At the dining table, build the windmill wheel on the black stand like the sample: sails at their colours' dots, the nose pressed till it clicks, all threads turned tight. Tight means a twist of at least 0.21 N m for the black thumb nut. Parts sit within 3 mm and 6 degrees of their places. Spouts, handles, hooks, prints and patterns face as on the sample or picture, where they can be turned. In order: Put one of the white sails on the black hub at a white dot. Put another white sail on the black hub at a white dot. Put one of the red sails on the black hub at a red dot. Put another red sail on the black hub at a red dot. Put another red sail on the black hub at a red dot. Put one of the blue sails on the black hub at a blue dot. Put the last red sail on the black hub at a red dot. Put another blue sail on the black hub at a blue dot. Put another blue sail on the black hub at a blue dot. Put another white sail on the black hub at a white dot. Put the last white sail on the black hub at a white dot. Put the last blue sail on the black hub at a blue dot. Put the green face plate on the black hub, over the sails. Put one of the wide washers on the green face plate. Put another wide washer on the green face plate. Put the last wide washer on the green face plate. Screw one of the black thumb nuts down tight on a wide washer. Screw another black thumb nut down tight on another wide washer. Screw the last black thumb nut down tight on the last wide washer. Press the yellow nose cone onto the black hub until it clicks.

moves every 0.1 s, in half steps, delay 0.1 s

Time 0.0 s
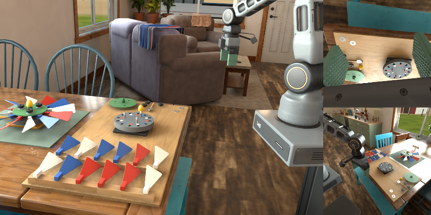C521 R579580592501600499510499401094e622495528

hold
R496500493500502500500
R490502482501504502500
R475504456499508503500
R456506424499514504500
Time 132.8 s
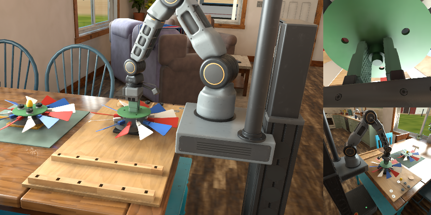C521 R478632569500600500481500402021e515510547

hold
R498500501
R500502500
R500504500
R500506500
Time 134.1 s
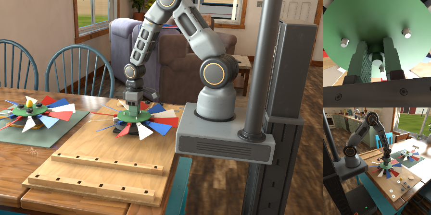C521 R478637569500600500481500402021e512512548

hold
R500500500
hold
hold
hold
R500498500
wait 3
R500500500500500500510
R500500500500500500509
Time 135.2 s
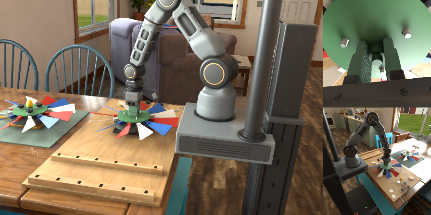C521 R478637569501600500481500402021e512512548

hold
hold
hold
R500490500
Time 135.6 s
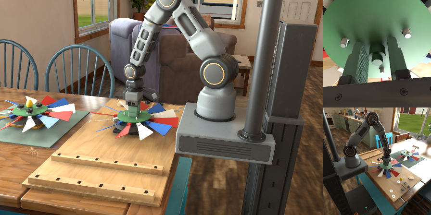C521 R478637569500600500481500402030e512512548

R500476500
R503462503501502502500
R505456509500508500507
R511470539498528501500
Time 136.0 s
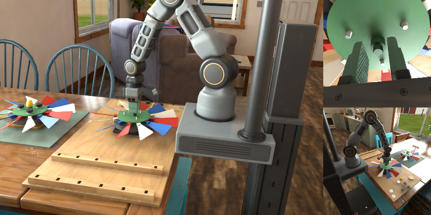C521 R478631569500600501480501402030e515510547

R519488574498552501500
R529498604500572500500
R534500619500582500500
R536500627500588500500
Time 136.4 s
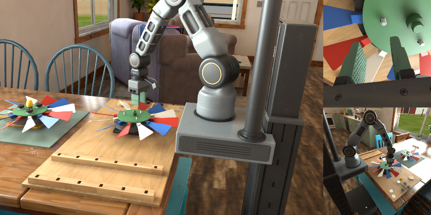C521 R483629586500600500442500418037e520509552

R536500627500590500500
R536508627500590500500
R534520621502586499500
R527548600502570499500
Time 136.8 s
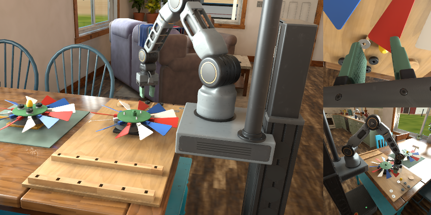C521 R491630613499600499404499471037e524515566

R520574571500550500500
R511580539500528500500
R503566514
R498538501
